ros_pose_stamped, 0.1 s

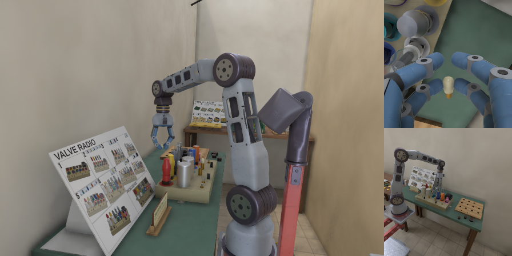R 702 -279 147, -1 2 -100, 92 40 0, 8, tips 19 -12 146, 18 12 147, -18 14 147, -18 -14 147. Base. Camera 406 771 426, 15 -97 -18, -99 -16 4
pose: {position: {x: 0.7017, y: -0.2786, z: 0.1470}, orientation: {x: -0.547, y: -0.837, z: -0.006, w: 0.008}}
gripper: {position: 0.0077}
thumb: {thumb_x: 0.0187, thumb_y: -0.0119, thumb_z: 0.1464}
index: {index_x: 0.0184, index_y: 0.0118, index_z: 0.1466}
middle: {middle_x: -0.0184, middle_y: 0.0140, middle_z: 0.1473}
ring: {ring_x: -0.0184, ring_y: -0.0136, ring_z: 0.1471}
base: {forward: 0.0000, left: 0.0000, turn_left: 0.000}

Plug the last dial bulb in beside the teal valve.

pose: {position: {x: 0.7018, y: -0.2778, z: 0.1473}, orientation: {x: -0.547, y: -0.837, z: -0.005, w: 0.008}}
gripper: {position: 0.0079}
thumb: {thumb_x: 0.0187, thumb_y: -0.0120, thumb_z: 0.1461}
index: {index_x: 0.0184, index_y: 0.0117, index_z: 0.1464}
middle: {middle_x: -0.0184, middle_y: 0.0052, middle_z: 0.1445}
ring: {ring_x: -0.0184, ring_y: -0.0056, ring_z: 0.1442}
base: {forward: -0.0001, left: 0.0336, turn_left: 0.000}
